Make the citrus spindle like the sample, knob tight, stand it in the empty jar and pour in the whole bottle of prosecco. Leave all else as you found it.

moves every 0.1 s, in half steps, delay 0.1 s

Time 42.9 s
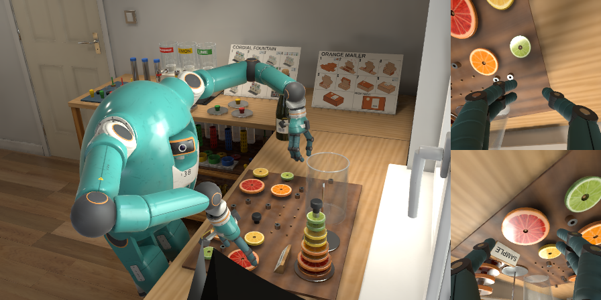C527 R495708499533592522445500584100t500441645i512558647m488558647e420635440 L556694609512598483567505574038t500534646i512479647m488479647e515635685

L552528496502464502500t500495499i500506499m500506499
L554532497502464502500t500482494i500516495m500516495
L558536497502466500500t500496499i500502499m500502499
L560540497500468500500t500485495i500508497m500508497
L554540497500480500500t500505503i500492503m500492503
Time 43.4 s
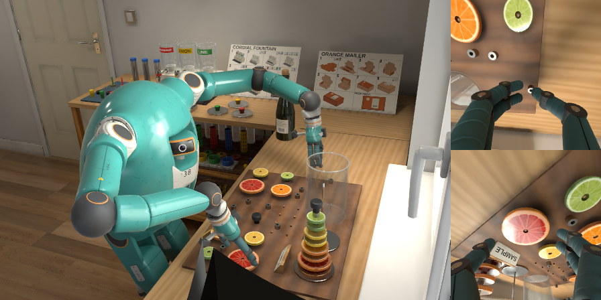C527 R495709499533592522445500584100t500441645i512558647m488558647e420635440 L571702608514598489539505592009t500515643i512489644m488489644e521642677

L542538498i500493502m500493502
L526526498
L512514501
Lt500501500
hold
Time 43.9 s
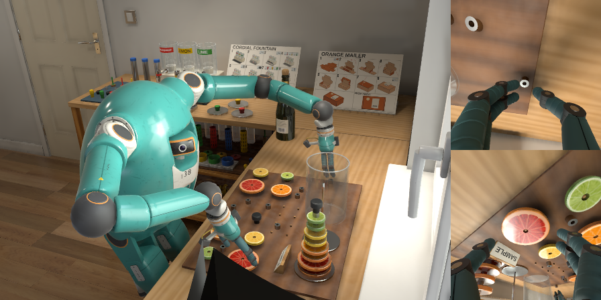C527 R495708499533592522445500584100t500441645i512558647m488558647e420635440 L581710607515598490530505595022t500520646i512481646m488481646e524648670

hold
R500506500
R500514500
R500526500
R500534500
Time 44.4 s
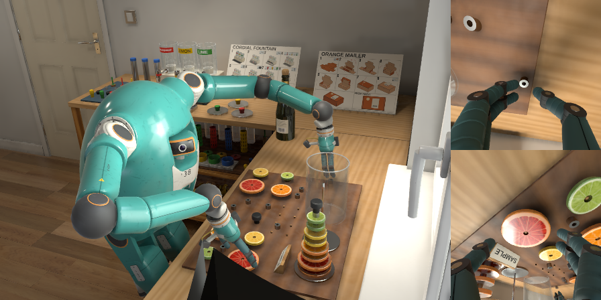C527 R495711498533592521445500584100t500441645i512558647m488558647e421636440 L581711607515598490531505595022t500520645i512481647m488481647e524648670

R500528500
R500518500
hold
hold
hold
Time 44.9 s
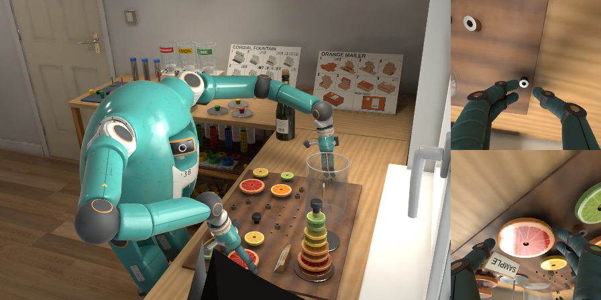C527 R495716499533592522445500584100t500441645i512558647m488558647e421639440 L581711607515598490531505595022t500520645i512481647m488481647e524648670

R500500500t500507500i500495500m500495500
hold
Rt500506500
Rt500502500i500495500m500495500
Ri500495500m500495500
Rt500501500i500495500
Rt500497500i500499500m500501500
Rt500502500i500499500m500498500
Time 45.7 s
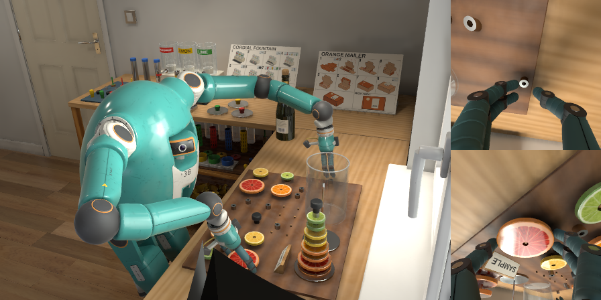C527 R495716498533592522445500584088t500446645i512551647m488551647e421639440 L581711607515598490531505595022t500520645i512481647m488481647e524648670

Rt500503500
Rt500505500i500497500m500496500
Ri500496500
Rm500496500
hold
R500498500
R500492500
R506480503
R516466505
R531452511500502500500
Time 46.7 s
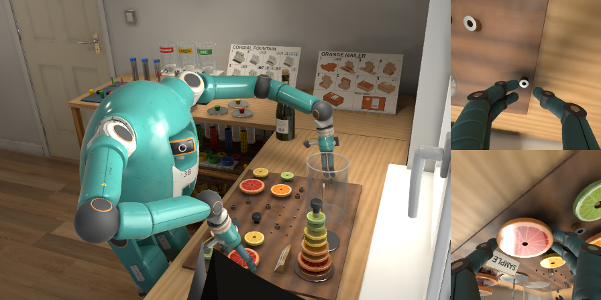C527 R496714499533592522445500584086t500447645i512549646m488550646e421639440 L580711607515598490531505595022t500520645i512481647m488481647e524648670

R549438518e543482508
R562426523500504500500t500505500i500497500m500496500
R566422526500508500500
R566424526500510500500
R570422526500510500500
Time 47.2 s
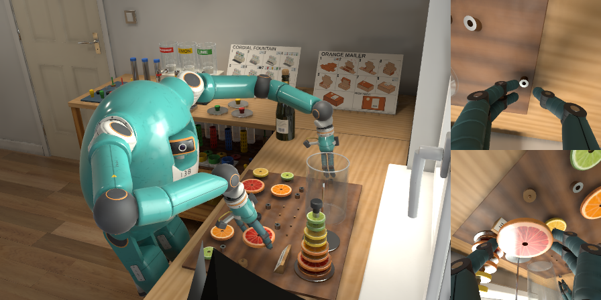C527 R509697504534592521448500585085t500447645i512549646m488549646e433635443 L581711607515598490531505595022t500520645i512481647m488481647e524647670

R570422528500512500500
R570422528500512500500
R570424526500512500500e567468534
R570424526500512498500
R570424526498510498500
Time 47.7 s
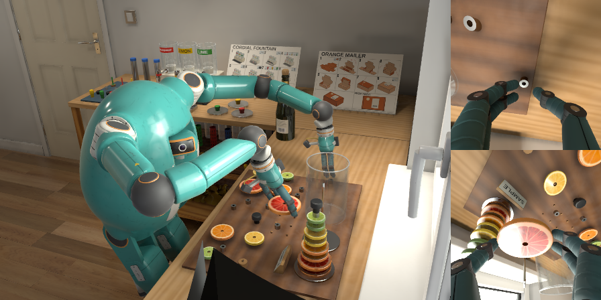C527 R528676511535592517457499590084t500448645i512549646m488549646e452629450 L581711607515598490531505595022t500520645i512481647m488481647e524648670

R570422526498510498500
R570426528500508500500
R568428528500506500500
R562436523500504498500
R551448518500502498500
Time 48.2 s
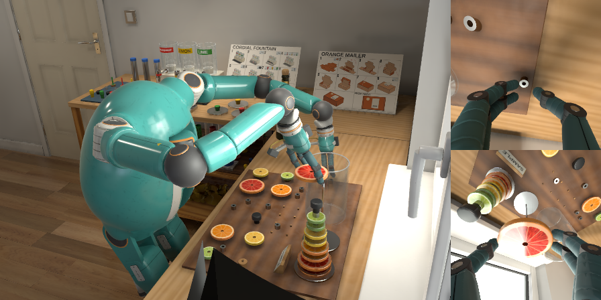C527 R547655518536592514465500594084t500448645i512549646m488549646e469620464 L581711607515598490531505595022t500520645i512481647m488481647e524648670

R535466513
R519482508
R510494503
hold
hold
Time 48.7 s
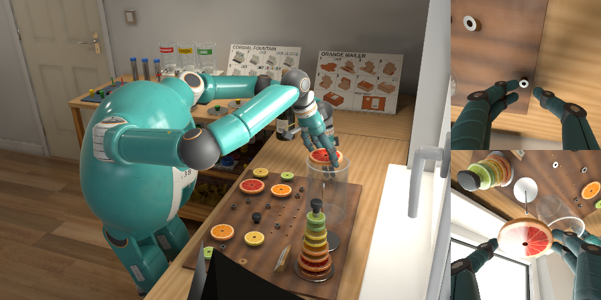C527 R555647521537592514465500594084t500448645i512549646m488549646e475615472 L581711607515598490531505595022t500520645i512481647m488481647e524648670

hold
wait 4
R500504500
R500510502 L500502498
R498528504 L500506498
R498546504 L500512496
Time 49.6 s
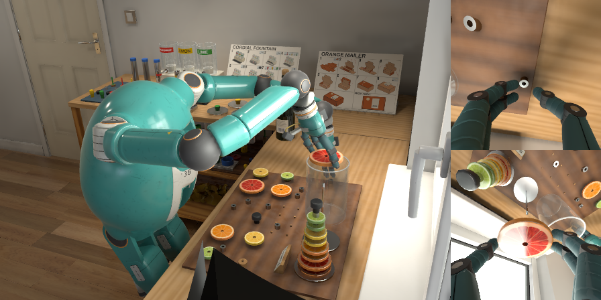C527 R555648521537592514466500594084t500448645i512549646m488549646e475616471 L581711607515598490531505595022t500520645i512481647m488481647e524648670

R498560504 L500524496
R498566504 L500534496500498500500
R498562504 L500530498
R500550502 L500516498t500496500i500504500m500504500
R500536502 L500506500t500495500i500505500m500505500
